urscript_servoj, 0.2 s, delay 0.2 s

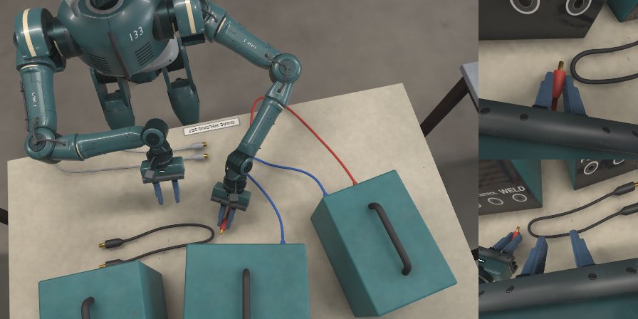R joints 82 4 -81 90 -137 97 85, 534 52 170, 62 -6 -78, -9 -100 0, 36. L joints 70 50 -90 92 -125 28 27, 606 191 34, 64 -38 -66, -51 -86 0, 16. Torso joints 355. Base. Camera 898 196 1323, -35 6 -93, 21 98 -2
servoj([1.4352, 0.0664, -1.4103, 1.5693, -2.3858, 1.6898, 1.4816]) # right
rq_move(171) # right
servoj([1.2149, 0.8790, -1.5759, 1.6076, -2.1766, 0.4955, 0.4723]) # left
rq_move(217) # left
set_torso([0.355])
set_base([0.000, 0.000, 0.0000])

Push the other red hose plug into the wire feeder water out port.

servoj([1.4362, 0.0657, -1.4096, 1.5688, -2.3850, 1.6906, 1.4811]) # right
servoj([1.3334, 0.9719, -1.5738, 1.6121, -2.0797, 0.6612, 0.5258]) # left
rq_move(255) # left
set_base([0.000, 0.000, 0.0002])
